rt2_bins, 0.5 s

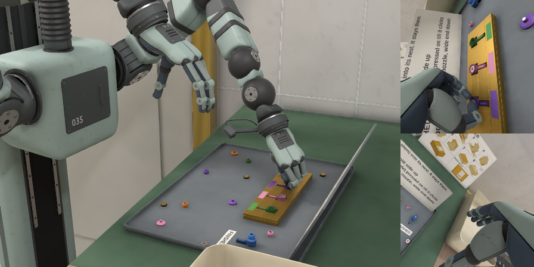R 529 -190 278, 0 0 -100, 100 0 0, 81, tips 13 -10 103, 18 89 104, 3 90 105, -11 90 102. L 594 94 21, 18 21 -96, -77 64 0, 2, tips 15 -28 90, 15 -48 92, 5 -37 58, -8 -35 52. Base. Camera 1019 -879 549, -52 78 -36, 84 55 -1

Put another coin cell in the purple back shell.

0 128 128 128 128 128 128 0 128 128 128 128 128 128 128 128 128 128 128 128 128 128 135 128 128 128 217 128 132 128 127 122 128 128 129 130 128 129 130 128 128 128
